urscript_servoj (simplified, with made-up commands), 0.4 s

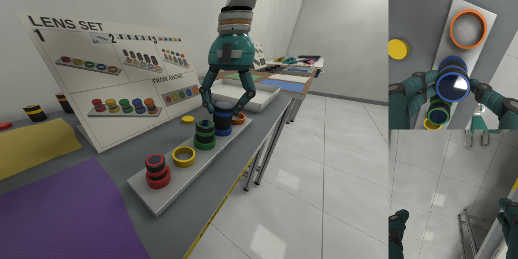R joints 82 83 -38 115 104 -108 -35, 412 -295 255, 1 0 -100, 0 100 0, 126, tips 0 -75 146, 12 74 147, -12 74 147. L joints 96 43 -73 92 -94 87 -24, 500 65 82, 0 0 -100, -7 -100 0, 40, tips 0 29 145, 12 -28 147, -12 -27 147. Torso joints 446. Base. Head 20 32. Camera 189 31 208, 80 29 -53, 34 -94 0
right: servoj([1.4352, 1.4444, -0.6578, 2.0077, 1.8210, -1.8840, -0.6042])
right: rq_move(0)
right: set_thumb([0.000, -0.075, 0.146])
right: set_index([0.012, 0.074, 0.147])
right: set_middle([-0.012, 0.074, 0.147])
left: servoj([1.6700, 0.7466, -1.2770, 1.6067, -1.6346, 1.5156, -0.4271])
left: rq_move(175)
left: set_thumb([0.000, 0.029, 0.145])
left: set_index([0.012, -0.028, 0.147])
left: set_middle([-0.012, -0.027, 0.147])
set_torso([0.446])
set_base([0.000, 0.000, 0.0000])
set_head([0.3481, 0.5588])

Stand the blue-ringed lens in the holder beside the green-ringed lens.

left: servoj([1.6534, 0.7391, -1.2864, 1.6015, -1.6514, 1.4996, -0.4283])
left: rq_move(204)
left: set_thumb([0.000, 0.013, 0.141])
left: set_index([0.012, -0.016, 0.144])
left: set_middle([-0.012, -0.013, 0.143])
set_head([0.3462, 0.5581])
